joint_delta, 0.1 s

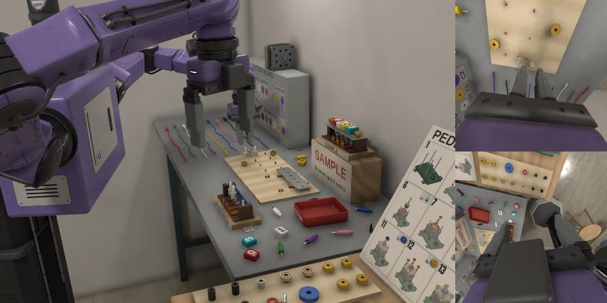R joints 155 54 53 110 87 121 -126, 410 -246 313, 1 0 -100, -76 -65 0, 94. L joints 144 78 28 107 69 94 -78, 449 423 66, 0 0 -100, -95 -30 0, 20. Torso joints 697. Base. Camera 441 -968 545, -3 94 -35, 100 1 -6

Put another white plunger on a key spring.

L466496499498508456521500 B500500500
